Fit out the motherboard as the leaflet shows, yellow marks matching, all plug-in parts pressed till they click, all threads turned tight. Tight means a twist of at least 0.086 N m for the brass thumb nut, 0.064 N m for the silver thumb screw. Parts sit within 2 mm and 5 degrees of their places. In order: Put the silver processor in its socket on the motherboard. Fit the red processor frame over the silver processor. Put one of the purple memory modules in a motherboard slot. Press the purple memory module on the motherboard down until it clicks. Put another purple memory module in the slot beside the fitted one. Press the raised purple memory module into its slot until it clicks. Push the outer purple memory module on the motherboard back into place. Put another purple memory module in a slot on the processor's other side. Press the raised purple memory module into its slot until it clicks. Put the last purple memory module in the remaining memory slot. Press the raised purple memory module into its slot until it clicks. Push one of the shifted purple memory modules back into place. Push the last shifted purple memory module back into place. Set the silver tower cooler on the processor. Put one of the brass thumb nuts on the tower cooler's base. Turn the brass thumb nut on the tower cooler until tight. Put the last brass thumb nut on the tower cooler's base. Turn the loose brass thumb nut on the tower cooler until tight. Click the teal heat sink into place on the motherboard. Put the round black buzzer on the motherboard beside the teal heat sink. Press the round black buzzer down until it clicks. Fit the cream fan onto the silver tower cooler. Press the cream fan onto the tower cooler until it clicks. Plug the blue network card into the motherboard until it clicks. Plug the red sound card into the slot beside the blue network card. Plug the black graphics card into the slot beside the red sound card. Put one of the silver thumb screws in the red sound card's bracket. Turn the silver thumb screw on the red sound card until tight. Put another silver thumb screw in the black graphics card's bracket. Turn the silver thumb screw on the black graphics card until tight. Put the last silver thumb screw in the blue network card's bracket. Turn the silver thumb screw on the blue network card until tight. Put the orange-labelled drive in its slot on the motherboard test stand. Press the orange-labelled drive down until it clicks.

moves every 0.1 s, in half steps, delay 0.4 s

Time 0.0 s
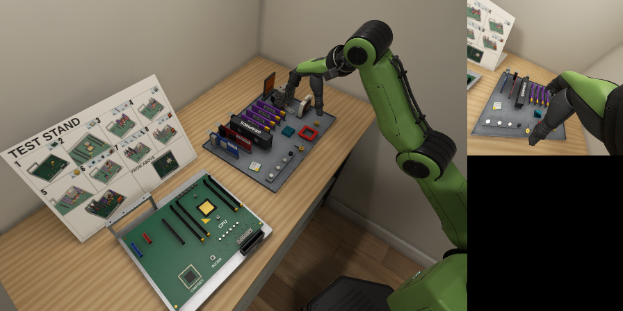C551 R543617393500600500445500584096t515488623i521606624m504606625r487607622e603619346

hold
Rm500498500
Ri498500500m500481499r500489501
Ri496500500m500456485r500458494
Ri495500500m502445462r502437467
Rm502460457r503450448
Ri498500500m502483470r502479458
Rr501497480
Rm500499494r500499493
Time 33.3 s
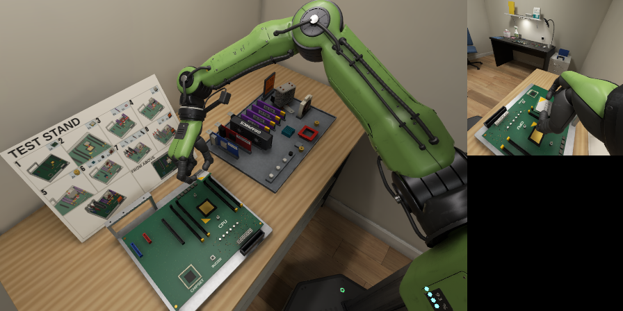C551 R477641345529590468443489419016t516525607i518567607m506545563r490543556e538566380

R502574498515512513500
R502568498517512511500
R502560496519512511500
R502550496517510511500
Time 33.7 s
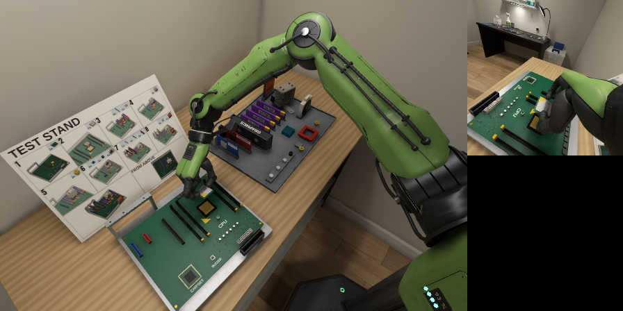C551 R477659345521594473437491423016t516525607i518567607m506545563r490543556e537573382

R502528498512508507500
R500510500
hold
hold
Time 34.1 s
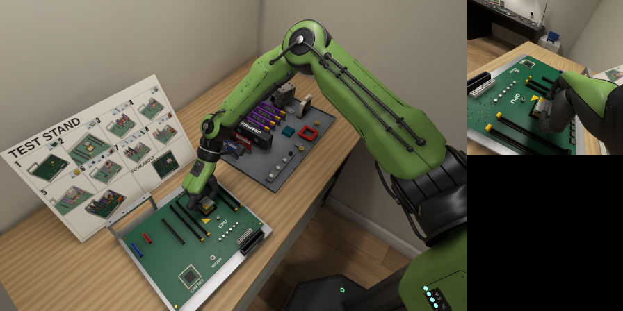C551 R477673345511598484431495427016t516525607i518567607m506545563r490543556e536576383

R498498498502500492500
R496498496503502484500
R496498496503502486500
hold
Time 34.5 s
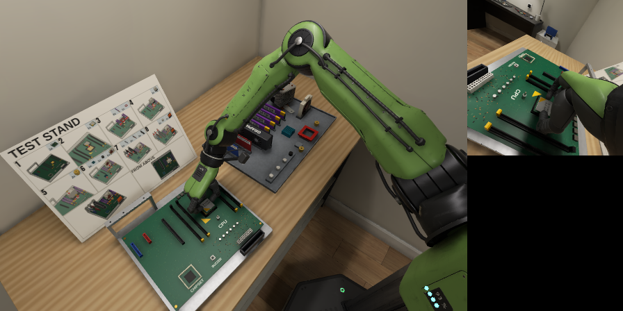C551 R477676345508599487430497429016t516525607i518567607m506545563r490543556e536577383

hold
hold
Rt500505497i500495499
R500502500
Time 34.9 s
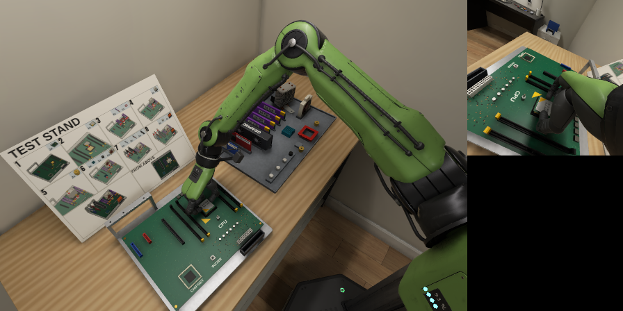C551 R477675344516598488429504430016t516525607i518567607m506545563r490543556e532575380

R500504500
R500506500
R500508500
R500508498
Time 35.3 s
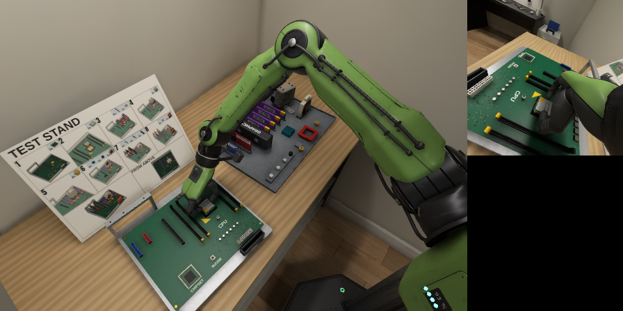C551 R477675345516598488429504430016t516525607i517567608m506545563r490543556e532575379

R500506498
R500506500
R500506500
hold
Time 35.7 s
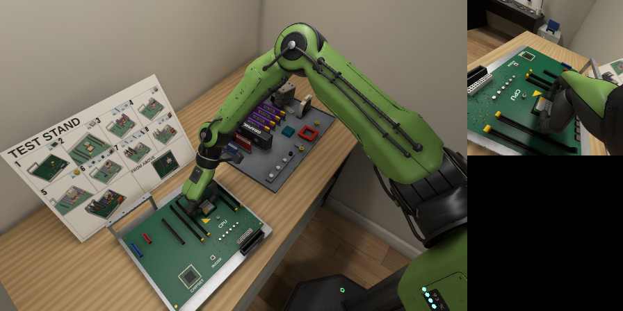C551 R477677345516598488429504430016t516525606i517568608m506545563r490543556e532576379

hold
hold
hold
R502500500498498500500t500503499i501496499
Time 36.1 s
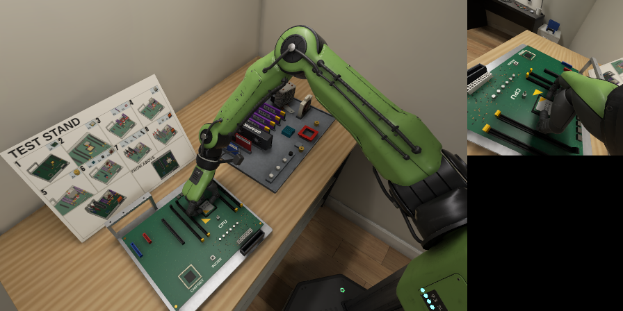C551 R477678345516598489429503430016t516525607i517568608m506545563r490543556e532577379

Rt500501500i500498500
Rt500499500i500501500
Rt500497500i500502500
R500500498i500503500
R498498500m500500502r500499502
R498496500498500498500m500499506r500499505
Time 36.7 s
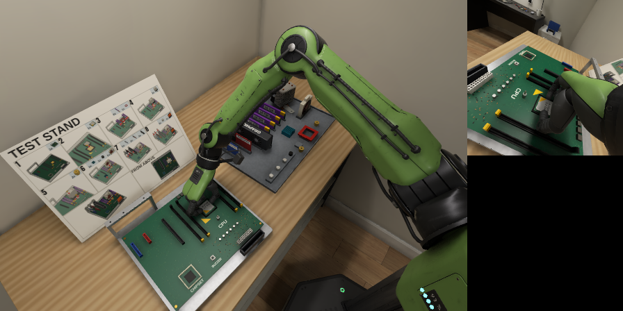C551 R477678345516598488429503429016t516525607i517568608m506545563r490543556e532577380

R498490500496498498500m500500506r500499505
R500484500494496498500m500500506r500499506
R498470500488494495500m500500505r500499505
R498458500486492493500m500499504r500499504
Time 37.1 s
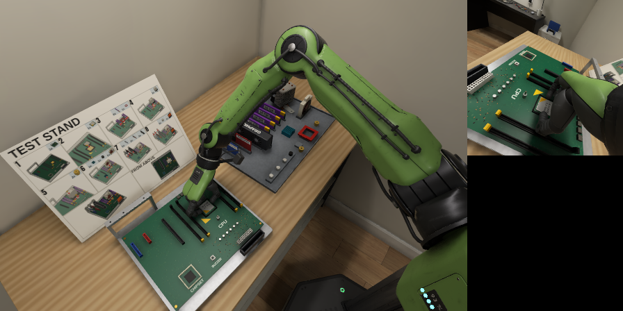C551 R477678345516598488429503429020t516522607i517571608m506545564r490542557e532577380

R500468500490494496500
Rm500500502
Rm500500501
hold
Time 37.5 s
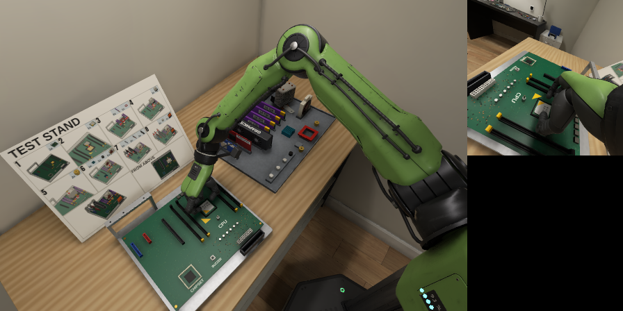C551 R477673345520596482432500427020t516522607i517571608m506544572r490541564e533577380

R500494500t501505500i500495500
R498464500492496496500
R496430498486490491500i501494500
R496410498485488489500t500502500
R498402500486490489500t500502500
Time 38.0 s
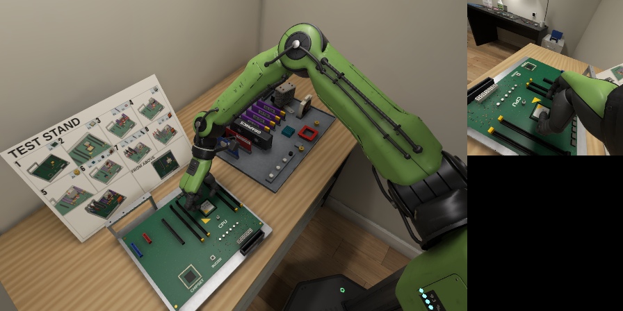C551 R477670344521596480433499425020t516522607i517571608m506543574r490540566e534577380

R498402500488492489500t500502500
R496408498490496490500t500500499i500498499
R488432491496508490500t500501500i499500500
R479458487503520488500t500501500
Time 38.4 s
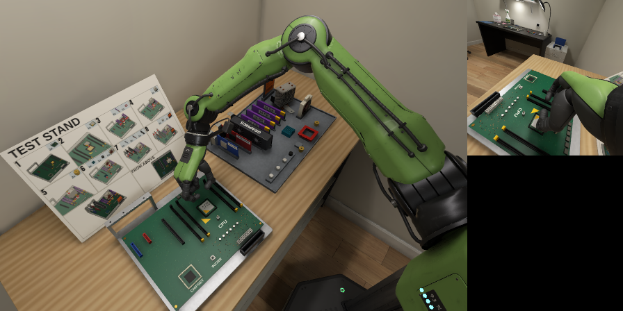C551 R476655344528592473438496422011t517528607i518564608m506543574r490540566e534573380

R473480483505528488500i500501500
R471498483504532490500
R467502482504532492500
R471502485504530492500
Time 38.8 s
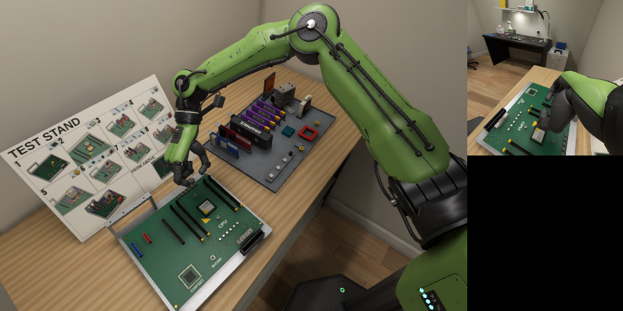C551 R474638343534589469436497423009t517529607i518563608m506543574r490540566e536567378

R480500491502520496500
hold
R500502500500502500500
hold
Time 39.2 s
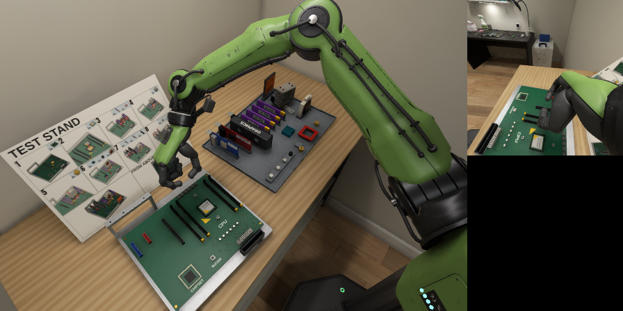C551 R469637340533587465422504437009t517530607i518564608m506543574r490540566e535563375

hold
hold
B500500495
B500500486
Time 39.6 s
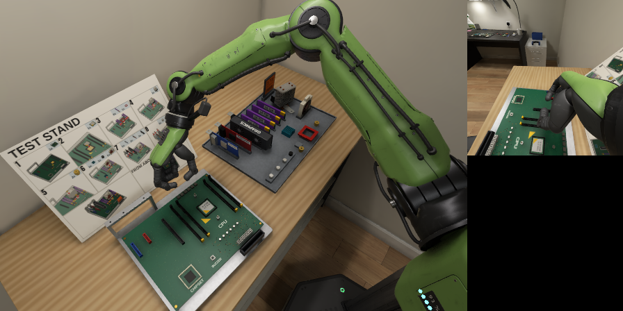C551 R466637338532587463417507444009t517530607i518564608m506543574r490540566e535563374

B500500475
B500500465
B500500456
B500500448
R500500502 B500500440
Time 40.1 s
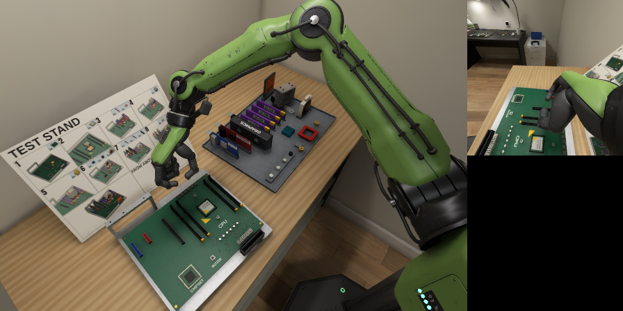C551 R467637340532587462416507446009t517530607i518564608m506543574r490540566e536563375

B500500434
B500500428
B501500423
B501500420
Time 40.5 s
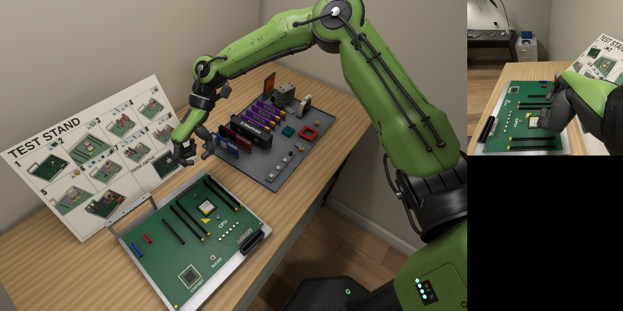C551 R477637357527587459410507456009t517530607i518564608m506543574r490540566e549563383

B500500418
B500500417
R502498500 B500500419
B500500420
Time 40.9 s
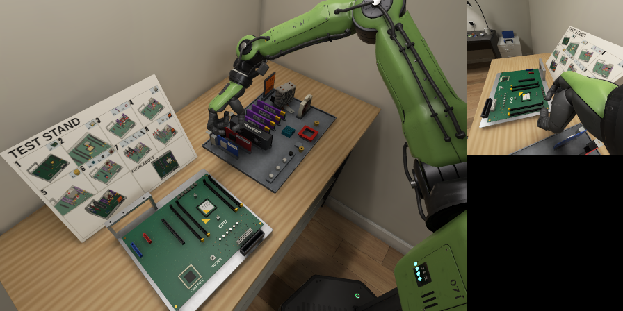C551 R497637383517587454403507476009t517530607i518564608m506543574r490540566e573563393

B500500424
B501500428
B501500435
B500500442
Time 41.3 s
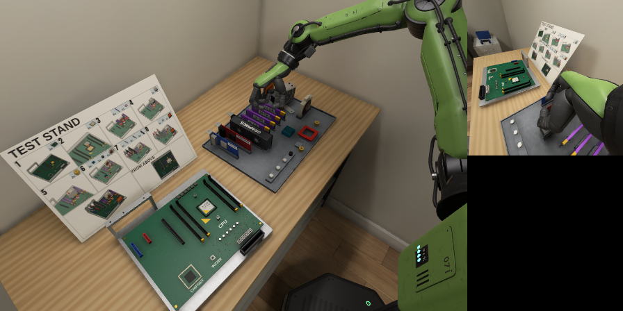C551 R526637406506587451400507500009t517530607i518564608m506543574r490540566e603563397

R498500498 B500500449
B500500458
B500500467
R496500500 B500500477
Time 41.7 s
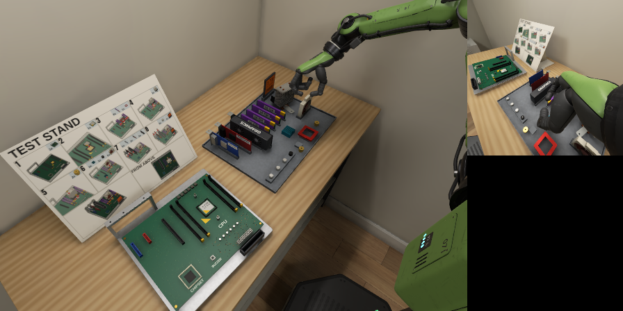C551 R556637420495587451403506522009t517530607i518564608m506543574r490540566e629563395

B501500487
R496498498 B499500500
B495500516
B490500531
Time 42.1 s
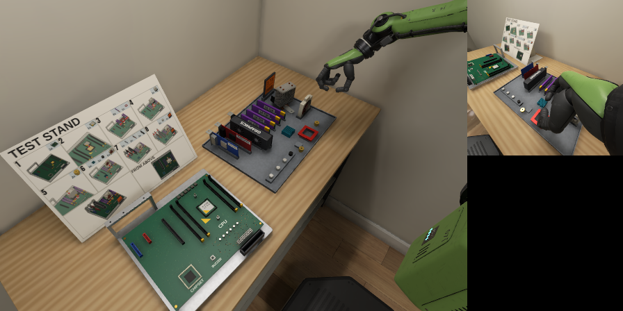C551 R575637425489587452406506534009t517530607i518564608m506543574r490540566e644563391

B488500536
B491500527
hold
hold
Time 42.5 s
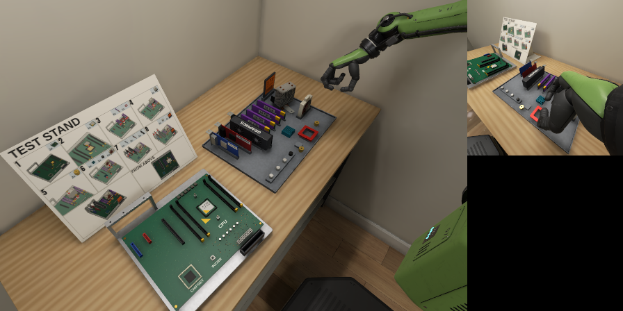C551 R577637424488587452406507535009t517530607i518564608m506543574r490540566e646563390

hold
hold
hold
hold
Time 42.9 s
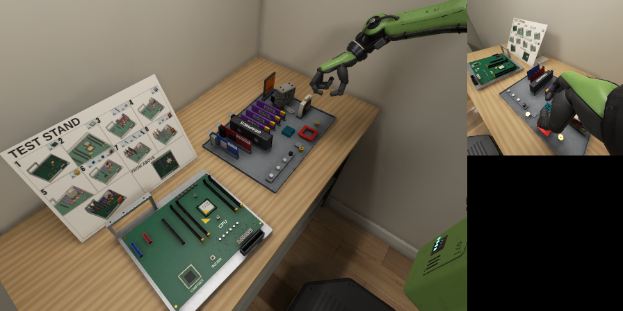C551 R568637419492587452404507527009t517530607i518564608m506543574r490540566e639563390

hold
hold
R500496500
R500490498e500492500
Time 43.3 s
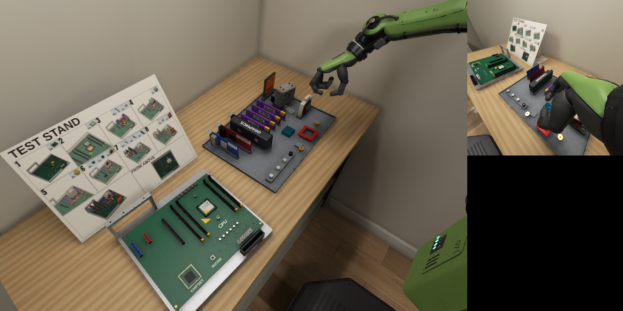C551 R568637419492587452404507528009t517530607i518564608m506543574r490540566e639563390

R500490500
R500496500
hold
hold
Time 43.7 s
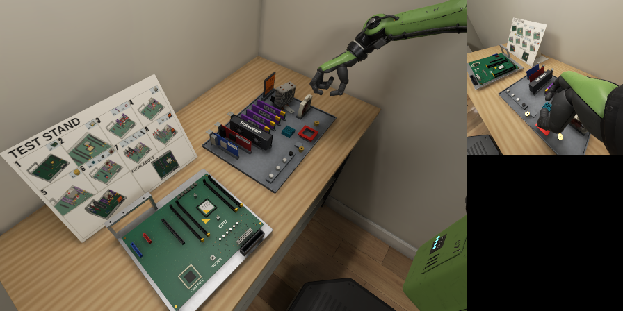C551 R568637419492587451404507528009t517530607i518564608m506543574r490540566e640563390

hold
R498542498506504504500
R498582498514510507500
R494586500520512509500
R488562501524514509500
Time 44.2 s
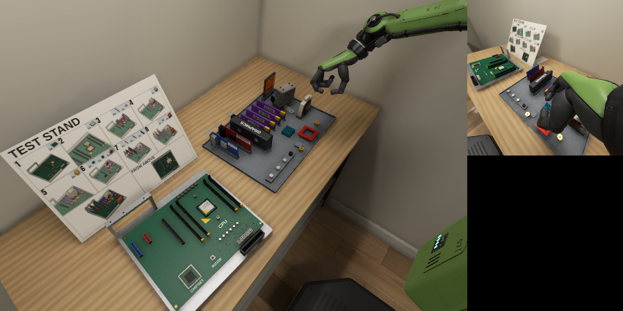C551 R568636419492587451404507528009t517530607i518564608m506543574r490540566e640562390

R482542501526516507500
R480530501526516507500
R482522501528516507500
R486518501526516505500
